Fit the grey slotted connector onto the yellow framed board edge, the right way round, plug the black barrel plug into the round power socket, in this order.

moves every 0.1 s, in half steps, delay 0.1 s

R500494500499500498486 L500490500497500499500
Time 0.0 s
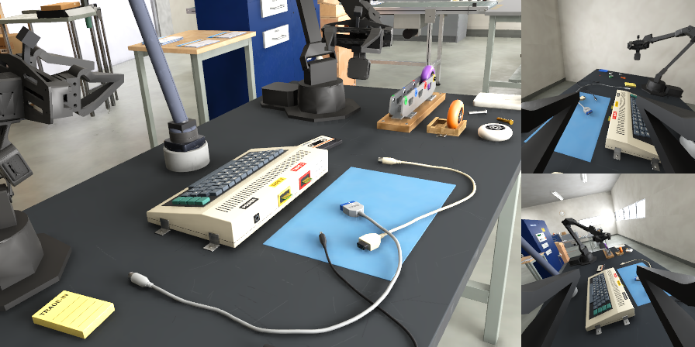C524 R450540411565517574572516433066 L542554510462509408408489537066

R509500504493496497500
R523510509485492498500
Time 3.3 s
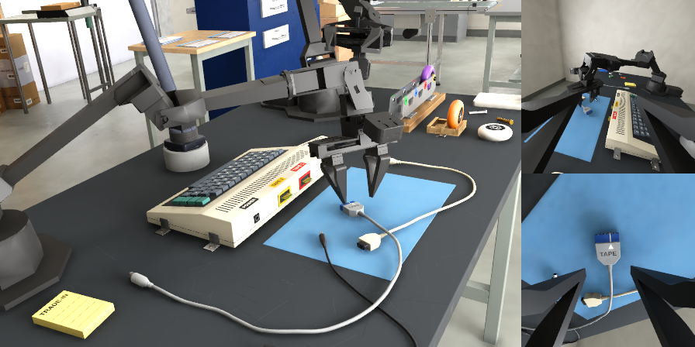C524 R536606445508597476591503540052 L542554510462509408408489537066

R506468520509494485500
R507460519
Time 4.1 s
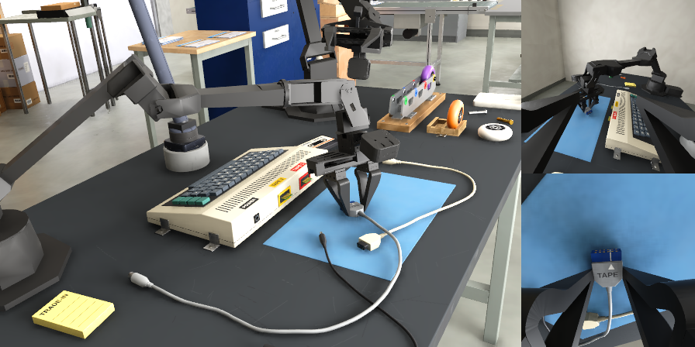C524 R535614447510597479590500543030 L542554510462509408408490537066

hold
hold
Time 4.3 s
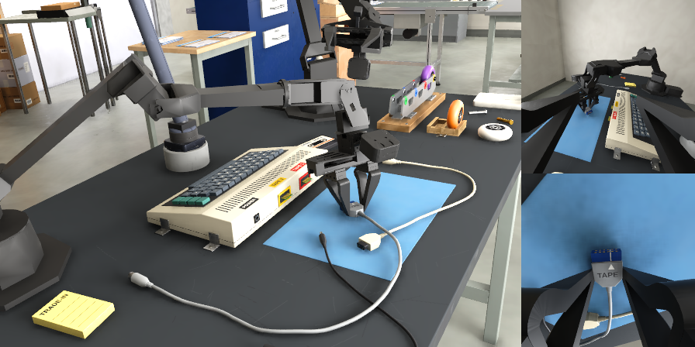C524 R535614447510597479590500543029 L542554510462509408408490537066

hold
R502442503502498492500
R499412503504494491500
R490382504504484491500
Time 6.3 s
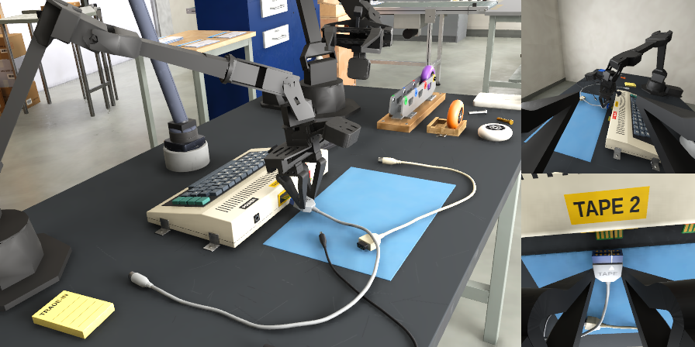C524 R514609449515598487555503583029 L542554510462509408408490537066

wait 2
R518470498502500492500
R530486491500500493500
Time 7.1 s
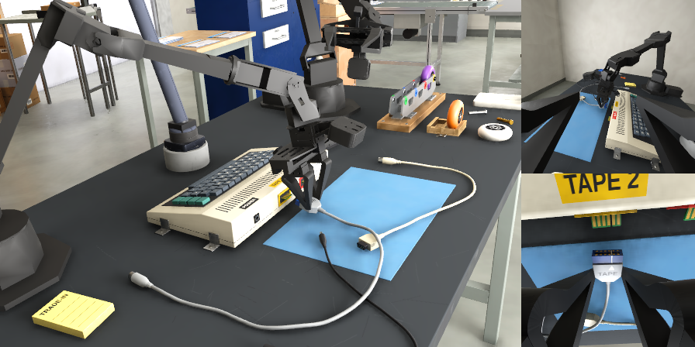C524 R518610448516598487555502584029 L542554510462509408408490537066

R525504491500500493500
R518502495501502494523
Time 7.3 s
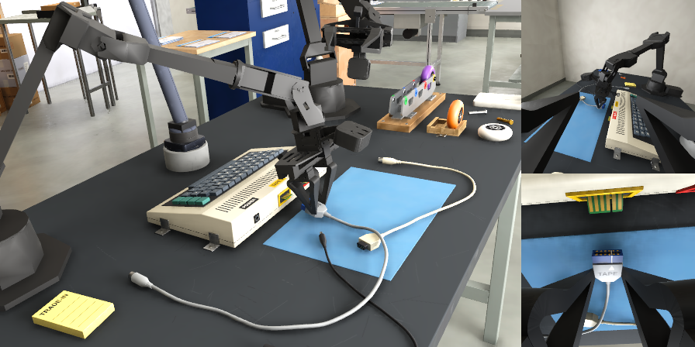C524 R520611447517598487554502584029 L542554510462509408408490537066

R517498497
hold
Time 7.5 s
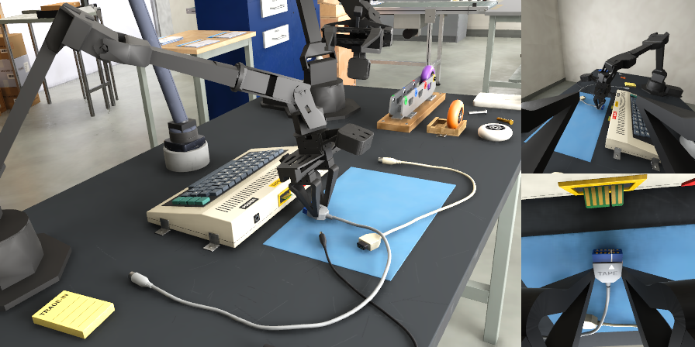C524 R520612446517598487554502584034 L542554510462509408408490537066

hold
hold
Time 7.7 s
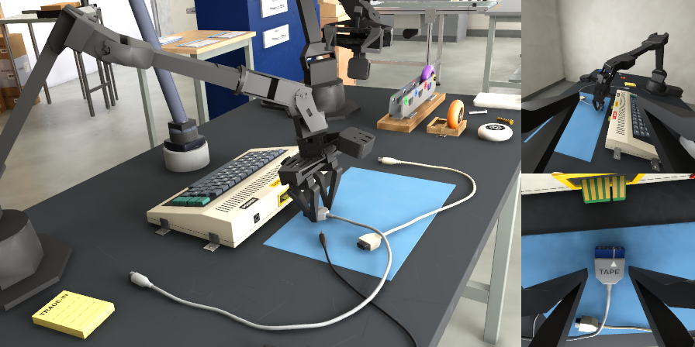C524 R520614446517598486555502584052 L542554510462509408408490537066

hold
R512482500
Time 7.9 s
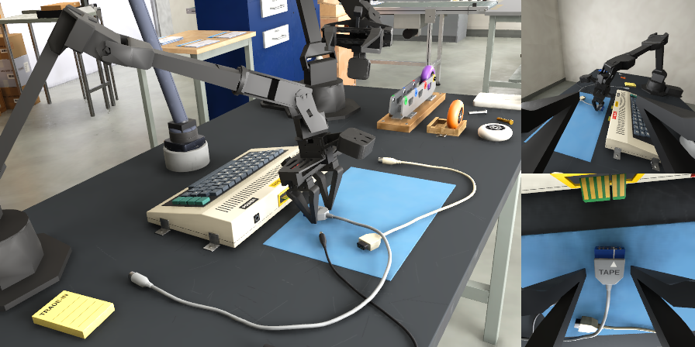C524 R521614446517598486555502584052 L542554510462509408408490537066

R510472501504500500500
R508460502509500506500
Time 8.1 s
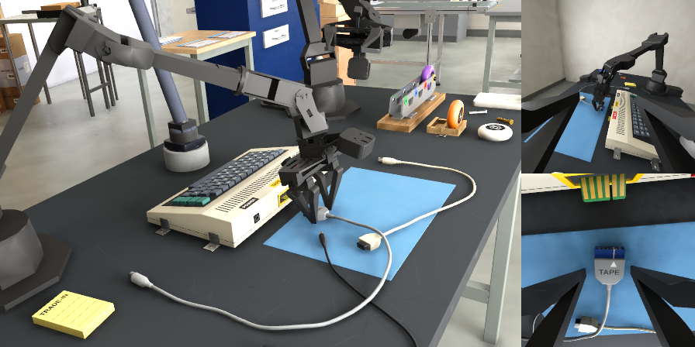C524 R521614446517598486555502584052 L542554510462509408408490537066

R506452501520500525500
R504452502530502540500
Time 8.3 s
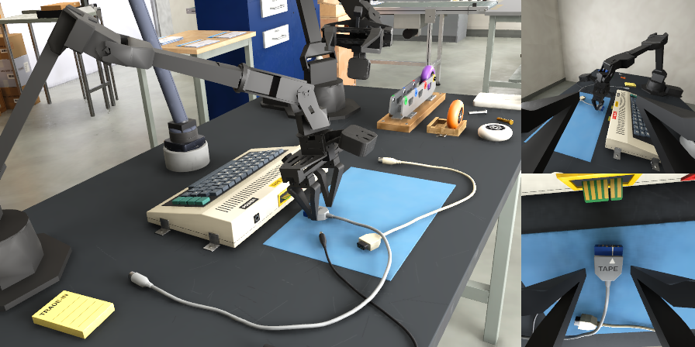C524 R521611446514598489555502584052 L542554510462509408408490537066

R503456501534502547500
R502462499533502545500
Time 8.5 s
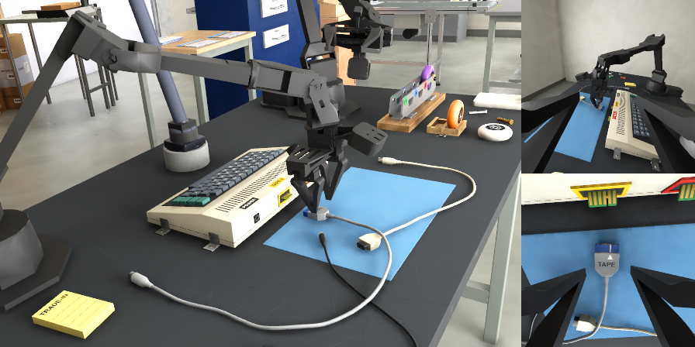C524 R521609447502600496555502584052 L542554510462509408408490537066

R503466501527502535500
R503472501520500525500
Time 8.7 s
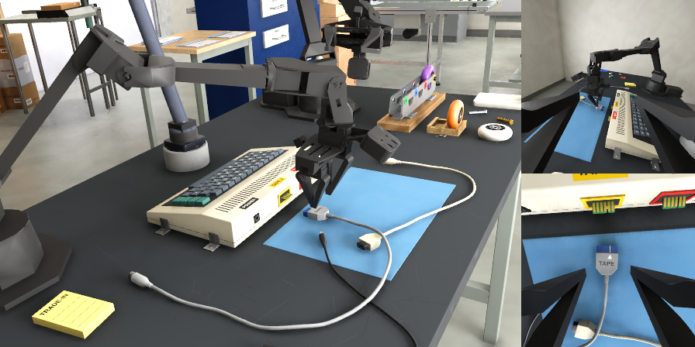C524 R520607447489599505555502584052 L542554510462509408408490537066

R503478501513500513500
hold
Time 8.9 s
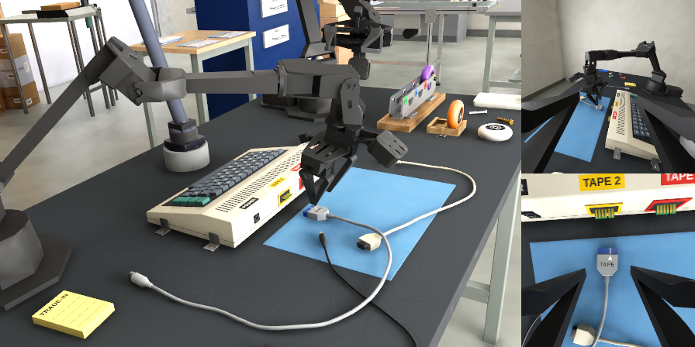C524 R520606447482598510555502583052 L542554510462509408408490537066

hold
R506484501
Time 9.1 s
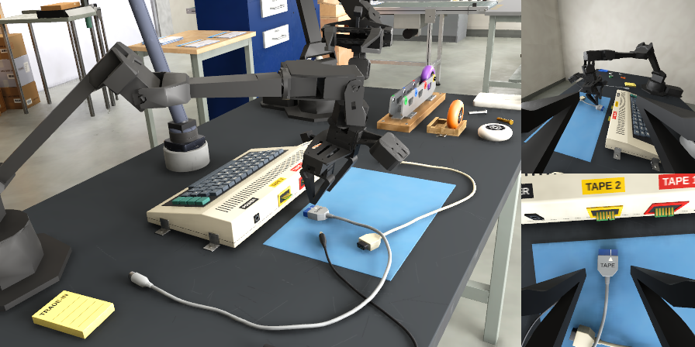C524 R520606446480597511555501584052 L542554510462509408408490537066

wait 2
R505478504503508493500
R503480505502514492500
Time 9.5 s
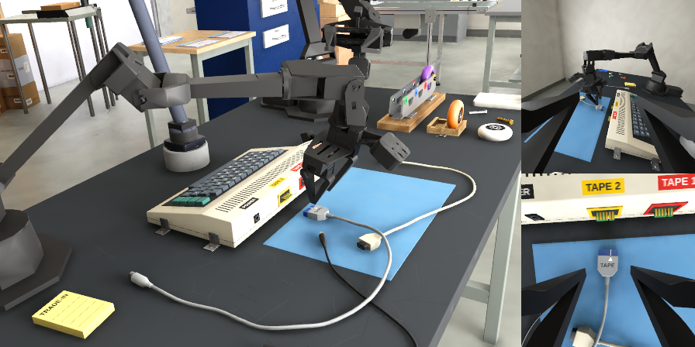C524 R520605446480597512555501584052 L542554510462509408408490537066

R499512506500518496500
R498534504499514498500
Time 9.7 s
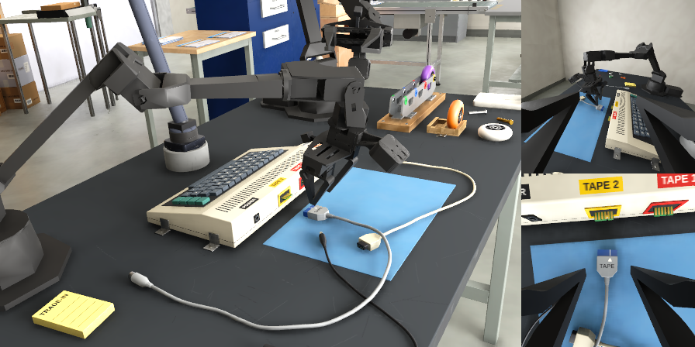C524 R520607447480597512557502582052 L542554510462509408408490537066

R500530504
R500520504501502497500
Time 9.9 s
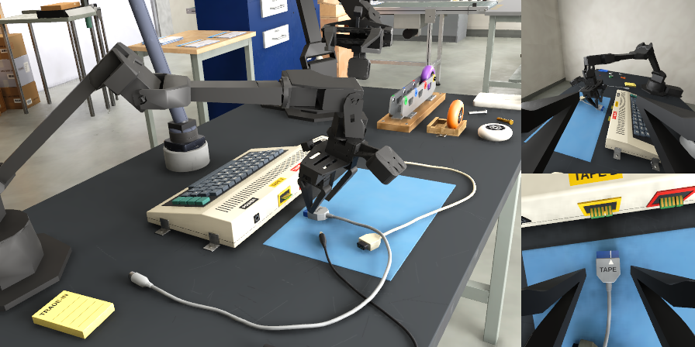C524 R519611447479597512561503579052 L542554510462509408408490537066

R500512504
hold
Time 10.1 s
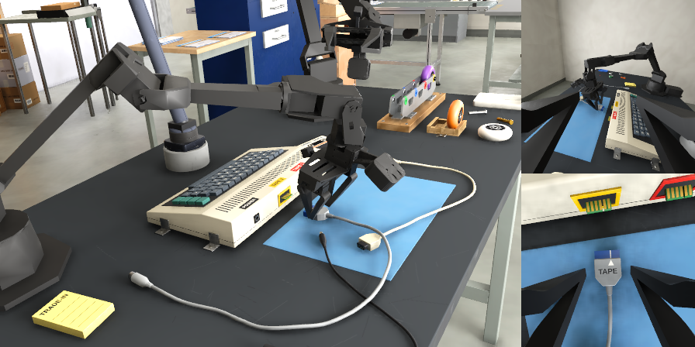C524 R519613447480597512562503578052 L542554510462509408408490537066

hold
R502496503502500499460
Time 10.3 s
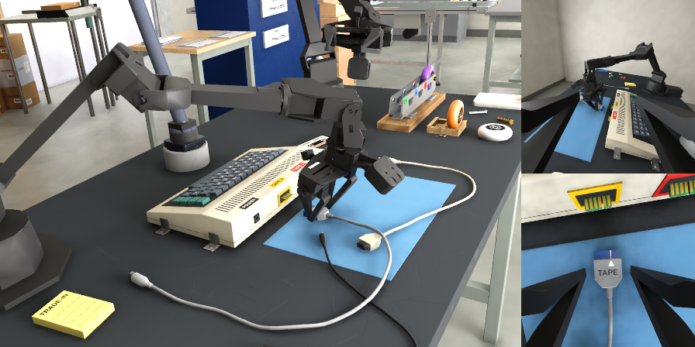C524 R519615447480597512562503578052 L542554510462509408408490537066

R502494503502500499460
R502494503502500499460
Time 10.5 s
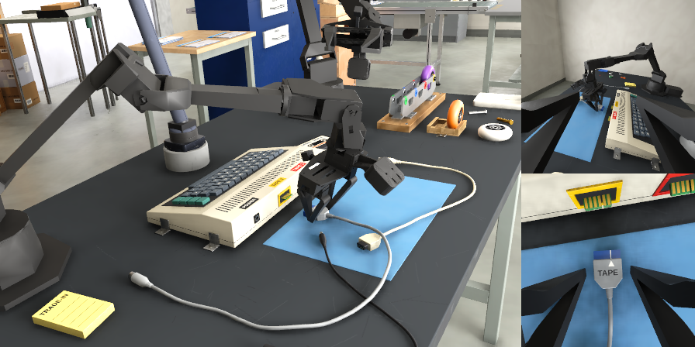C524 R519615447480597512562503578048 L542554510462509408408490537066

R502492503501498497461
hold
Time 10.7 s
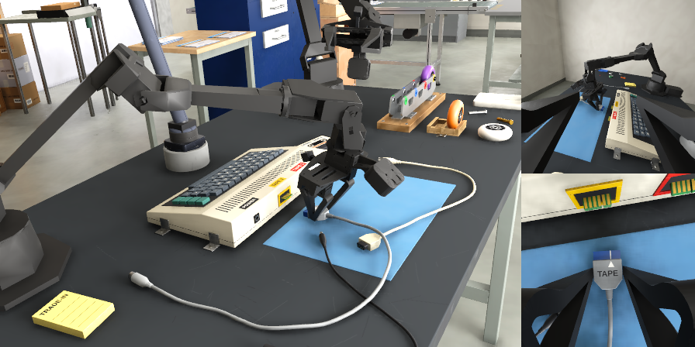C524 R519615447480597513562503578030 L542554510462509408408490537066

hold
hold
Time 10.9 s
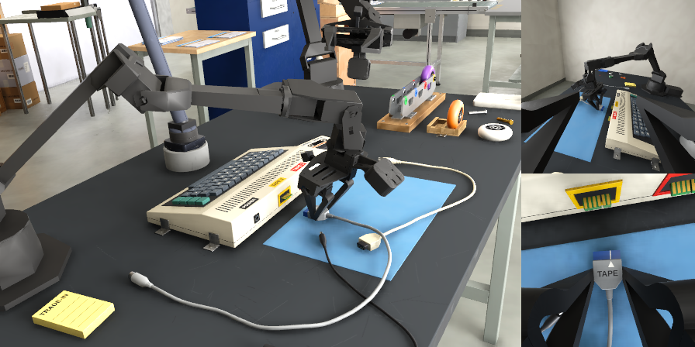C524 R519615447480597513562503579029 L542554510462509408408490537066

hold
R509450506502500492500
R513420509503498489500
R510426508503492493500
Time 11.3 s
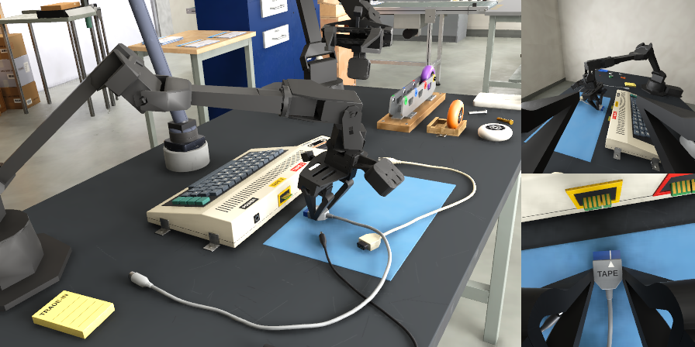C524 R519615447480597513562503579029 L542554510462509408408490537066

R506442510503484498500
R498442515504482495500
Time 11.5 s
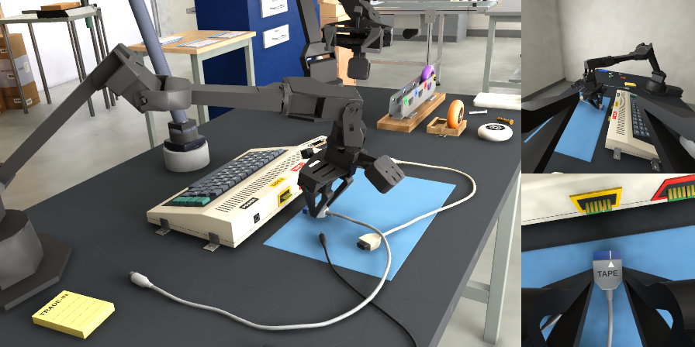C524 R519613447479597513561503579029 L542554510462509408408490537066

R488444522503486493500
R483450525
